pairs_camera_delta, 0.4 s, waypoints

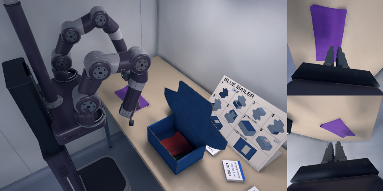R -61 43 1217, 8 -13 99, -96 25 11, 13. L -76 -69 1378, 15 72 68, 85 -44 29, 13. Base. Camera 951, -3 -75 -66

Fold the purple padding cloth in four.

R: position x=+5 y=-6 z=-8 rotation rx=+12.0 ry=-2.8 rz=+7.8 | L: position x=+47 y=+23 z=-17 rotation rx=-2.4 ry=-3.6 rz=+4.2
